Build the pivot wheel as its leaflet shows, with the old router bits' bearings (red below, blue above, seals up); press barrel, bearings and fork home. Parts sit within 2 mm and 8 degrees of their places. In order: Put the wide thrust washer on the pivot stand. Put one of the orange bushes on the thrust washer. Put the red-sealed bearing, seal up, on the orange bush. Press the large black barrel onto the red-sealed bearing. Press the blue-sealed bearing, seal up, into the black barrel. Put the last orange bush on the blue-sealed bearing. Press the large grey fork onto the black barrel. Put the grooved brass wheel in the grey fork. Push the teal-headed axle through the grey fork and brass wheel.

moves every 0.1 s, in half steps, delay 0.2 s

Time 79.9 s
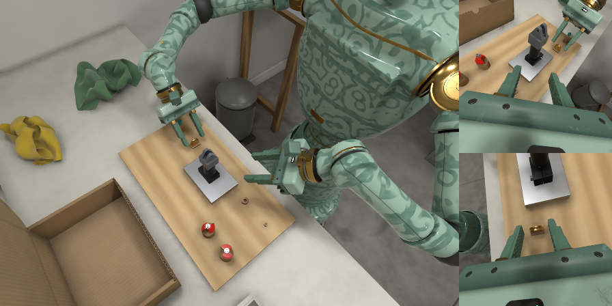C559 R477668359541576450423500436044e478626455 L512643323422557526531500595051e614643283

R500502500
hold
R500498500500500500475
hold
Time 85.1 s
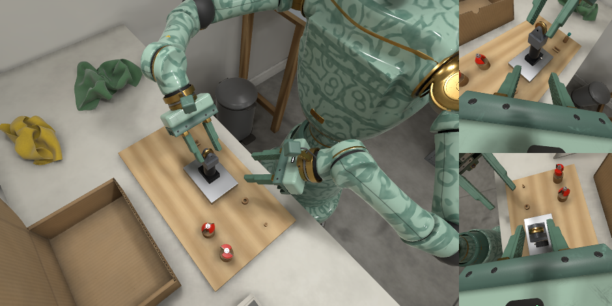C559 R489640331541577450422500437040e479611429 L512643323422557526531500595051e614643283

R474476534501500502490
R468488546508500507500
R469508554516500513500
R468526559522500518500
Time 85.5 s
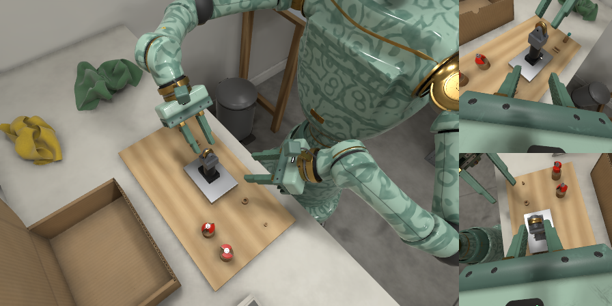C559 R485638337539578452422500437030e477609433 L512643323422557526531500595051e614643283

R468534562526498520500
R466538563528500521500
R466538563528500521500
R466538563528500521500
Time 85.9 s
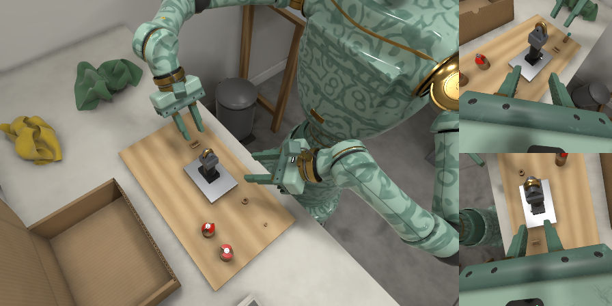C559 R478645350527590467422500437030e476604439 L512643323422557526531500595051e614643283

R465536562529500523500
R466536563529500523500
R468536562526500523500
R470530555524500520500
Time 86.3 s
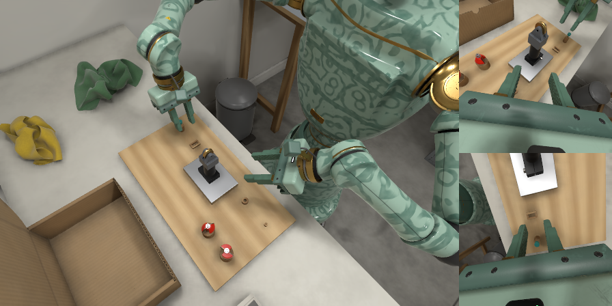C559 R470653364512598486422500437030e476600443 L512643323422557526531500595051e614643283

R477524544520500515500
R487512526513500510500
hold
hold
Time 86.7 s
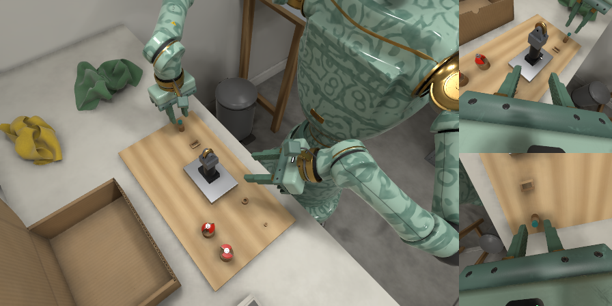C559 R465658373501600500422500437030e476598445 L512643323422557526531500595051e614643283

hold
R503516500
R503532500
R503532500
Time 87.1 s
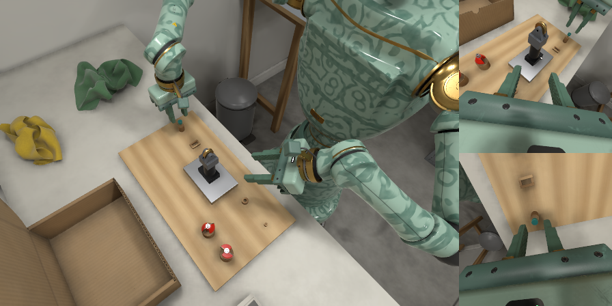C559 R465659373500600500422500437030e476598445 L512643323422557526531500595051e614642283

R503518500
R503508500
hold
hold
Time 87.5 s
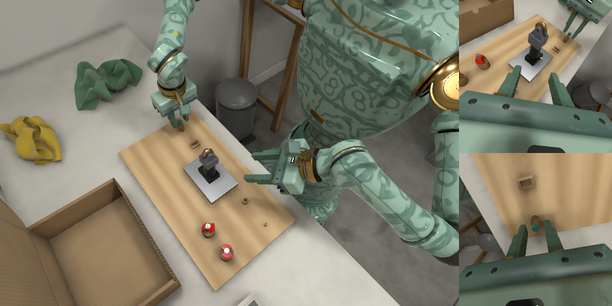C559 R465664373500600500422500437030e476601444 L512643323422557526531500595051e614643283

R500498500500500500470
hold
hold
hold
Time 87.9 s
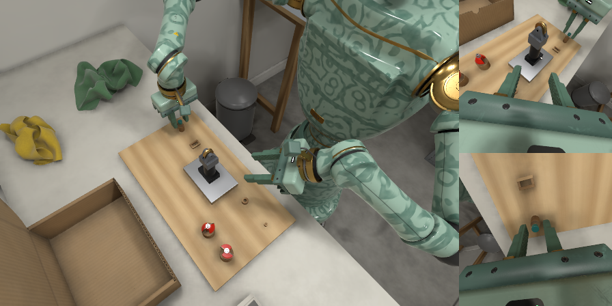C559 R465664373500600500422500437012e476601444 L512643323422557526531500595051e614643283

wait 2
R501478502 L491500502499508498504
R501458502499500498500 L480500501499518498500
R503456497495500497500 L474498503497522497500
R505464491488500492500 L474498503497522497500
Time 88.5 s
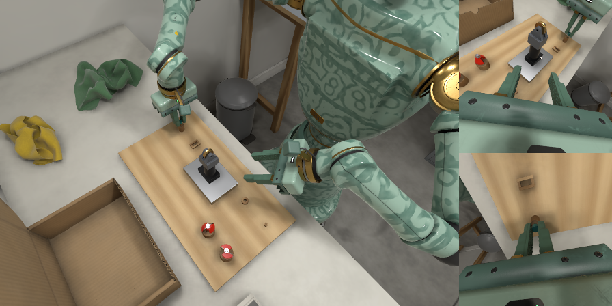C559 R465661373500600500422500437012e476599445 L511643323424558528535500594055e612642283

R510474484482500484500 L476498502497522497500
R512480477475500479500 L476500502497522497500
R513484474471500477500 L476500502497522497500
R513482474470500475500 L476498502499522498500
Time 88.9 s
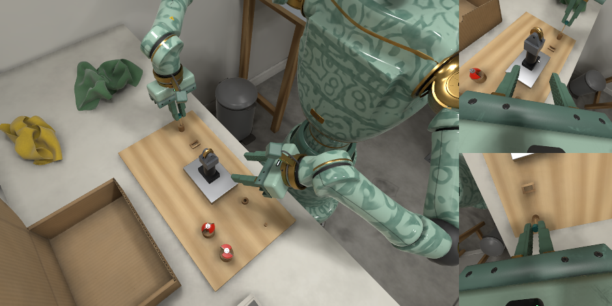C559 R467654371509599490422501437012e475600448 L505643323431560540550501587055e605639283

R516482475469500474500 L476498502499522498500
R516482475468500477500 L476498502497522497500
R513480474468500477500 L476500502497522497500
R513478474470500475500 L477500503497520497500
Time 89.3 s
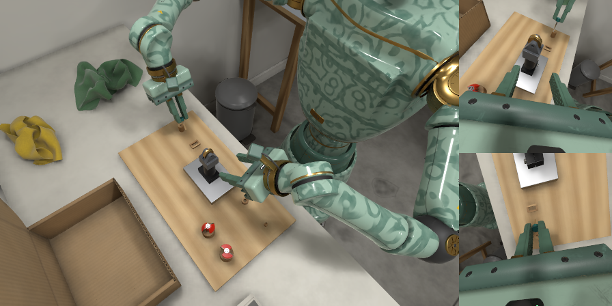C559 R470651365526591469422500437012e475606452 L500643323439562550564500577055e597636283

R514480476470500475500 L478500505497520497500
R512480477470500475500 L479498506499518498500
R512478477470500475500 L480502511499512498500
R512478477470500475500 L479504515
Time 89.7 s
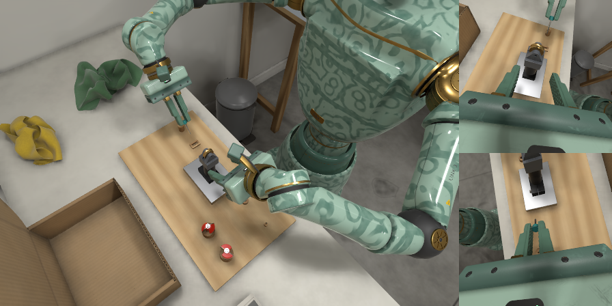C559 R472647359541576450422500437012e476614454 L495643324449564558575500566055e588632285

R512478477470500475500 L479502519498500501500
R512476477470500475500 L482504522
R512476477470500475500 L482504522
R512478477470500475500 L484504521
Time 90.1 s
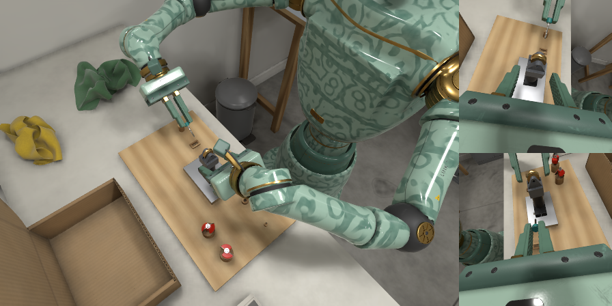C559 R475642354553555435422500437012e477621454 L490644328452564559577500563055e584632288

R511478478468500477500 L489502514
R511476478470500475500 L497500505
R509476480470502475500
R511476481470500475500
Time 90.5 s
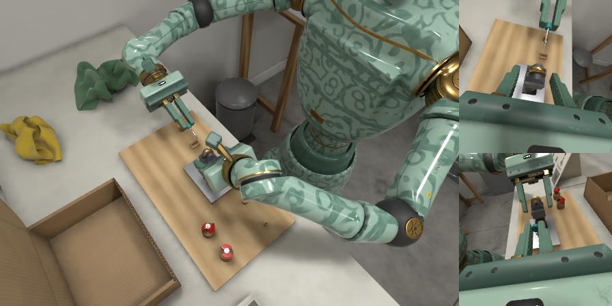C559 R477637349560529426422500437012e479630452 L487645331451564559577500563055e581632290

R509480485474500480500
R506484488480500485500
R505490493488500492500
R503496497
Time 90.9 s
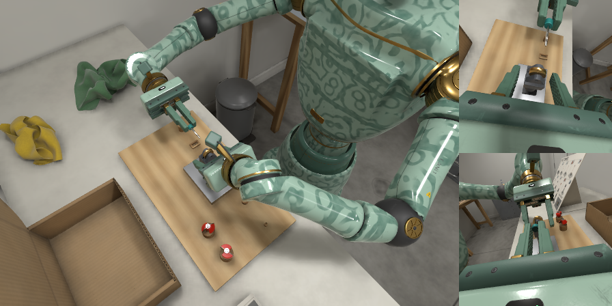C559 R478633345563504422422500437012e482638449 L487645331451564559577500564055e581632290

hold
hold
R503510500
R504520499 L501500502500500500460
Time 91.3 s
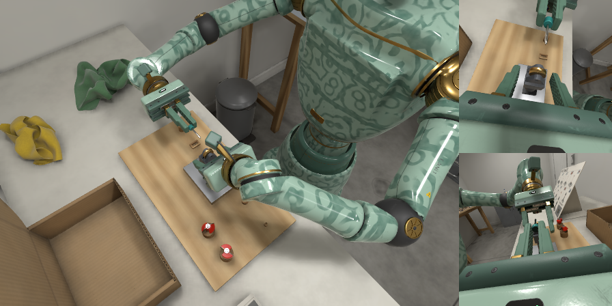C559 R479632344563500422422500437012e482638448 L487645331451564559577500564055e581632290

R505524496 L501500502500500500460
R505524496500502500500 L501498502500500500460
R505524496 L503498500500500500490
R503522497 L503498500500500500490
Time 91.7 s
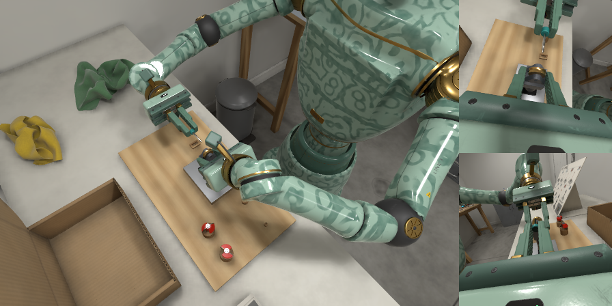C559 R480637344562500422422500438012e483641448 L487645331451564559577500564034e581632290

R503512500 L501498502500500500490
R501504502
hold
hold
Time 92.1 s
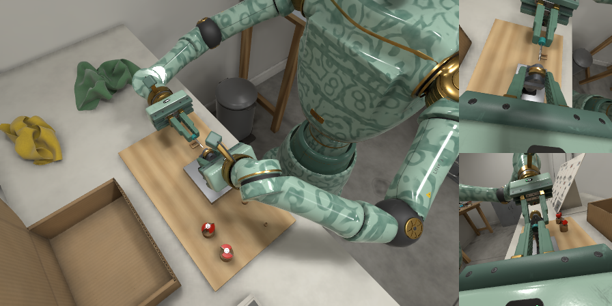C559 R480640344562500422422500438012e484642448 L487645331451564559577500563034e581632290

hold
R505498496499498498500
R508496491499496498500
R510498490
R510498490
R509500492
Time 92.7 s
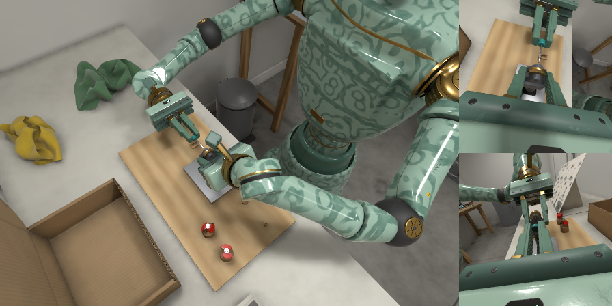C559 R481640342563499423423500437012e484642446 L487645331451564559577500563034e581632290

R508498491
R508498491
R509498492
hold
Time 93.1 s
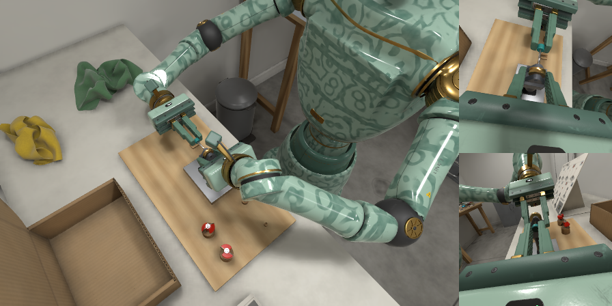C559 R482640340563499423423500437012e485642444 L487645331451564559577500564034e581632290

hold
hold
hold
R505500496
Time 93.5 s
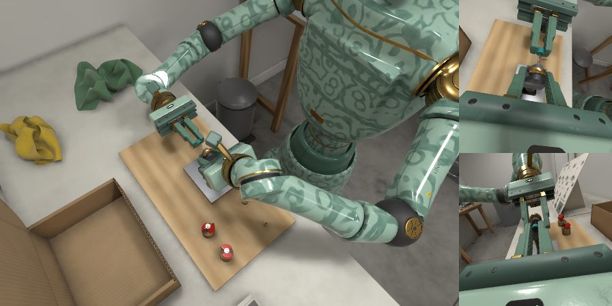C559 R483640339563499423423500437012e485643444 L487645331451564559577500563034e581632290

R508500491
R511498488
R511498488
R511498488
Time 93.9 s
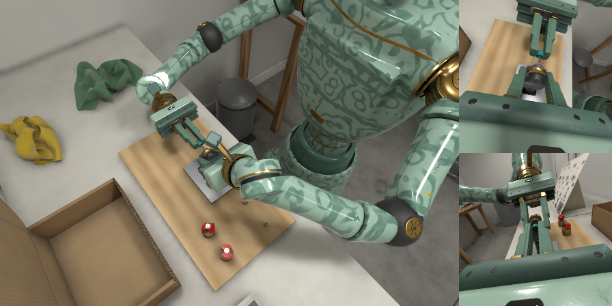C559 R484640338563499423423500437012e485643443 L487645331451564559577500564034e581632290

R511498488
R511498488
R510500490
R505500496
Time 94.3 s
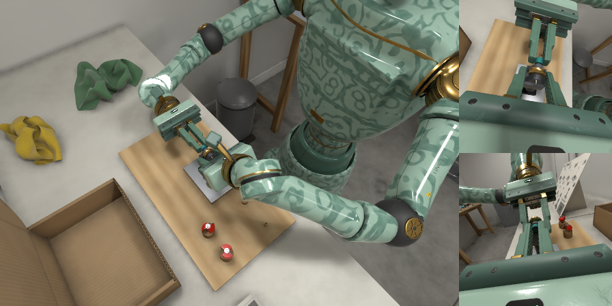C559 R486640335563499423423500437012e485643441 L487645331451564559577500564034e581632290

R503500500
hold
L501498502
hold
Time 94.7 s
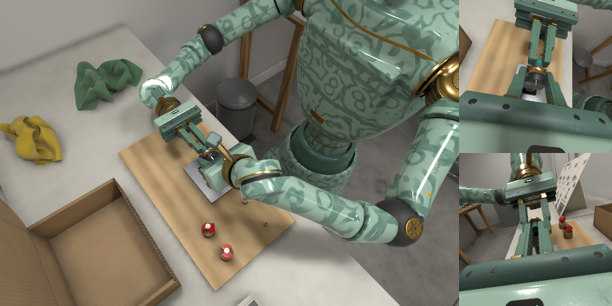C559 R486640335563499423423500437012e486643441 L487645331451564559577500564034e581632289

hold
R503498500500500500519
hold
hold
hold
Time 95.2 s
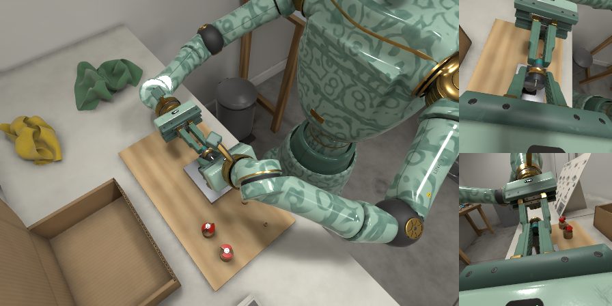C559 R487640335563499423423500437031e486643441 L487645331451564559577500563034e581632290

hold
hold
R493500511 L501498502500500500521
R477500529
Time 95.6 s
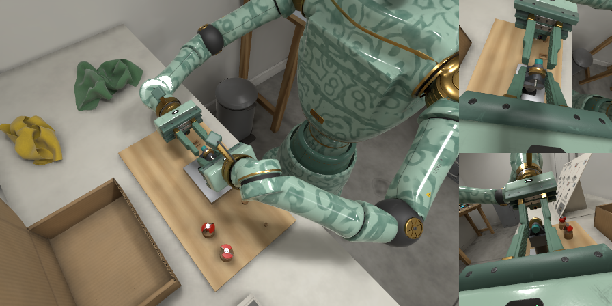C559 R487640335563499423423500437031e486643441 L487645331451564559577500563034e581632290

R467494542501502502500
R464486544507504505500
R469478538512506508500 L510496490
R472474533517508512500 L524492473
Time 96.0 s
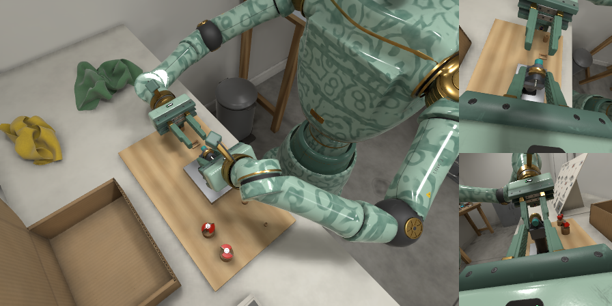C559 R480639342562502422422500438031e484641447 L487645331452564559577500563034e581632290

R474470529520510515500 L534486460500498500500
R475468530521510516500 L536478456501496502500
R475466530520510515500 L536468456501492502500
R476470527520510512500 L536458456503488500500
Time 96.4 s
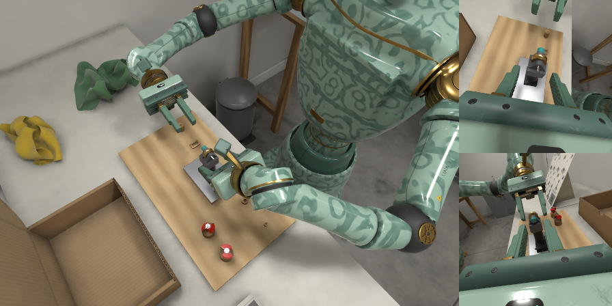C559 R474633349555519419417500444031e480633455 L493642324450564558576500565055e588631285

R484478518515508509500 L533454455504486502500
R495488509507502505500 L531456459503486503500
L525468470501488502500
L511484486
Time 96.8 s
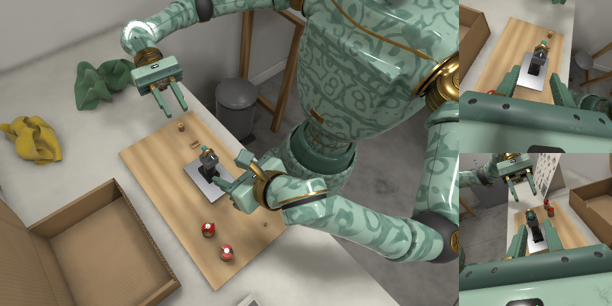C559 R471629353549531419414500448031e478626459 L500633314443562554569500572055e597628281

L502496499
hold
hold
hold
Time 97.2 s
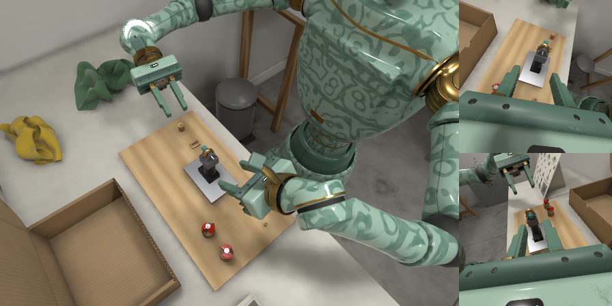C559 R471629353550531419415500448031e478626459 L501631312442562553567500574055e598627280

hold
R500500500
hold
hold
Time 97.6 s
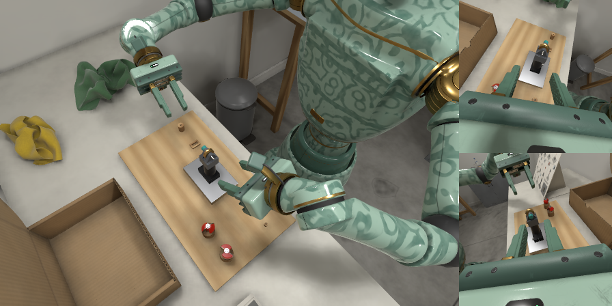C559 R471629353550531419415500448031e478626459 L501631312442562553568500574055e598627280

hold
hold
hold
hold
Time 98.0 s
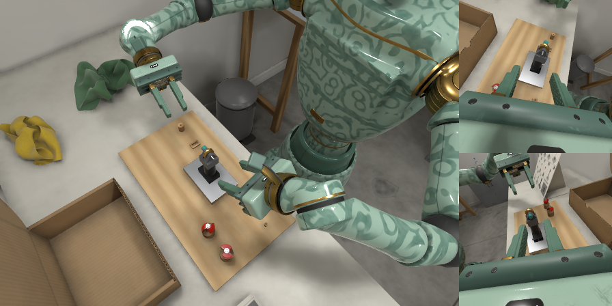C559 R470629353550531419415500448031e478626459 L501631312442562553568500574055e598627280

done
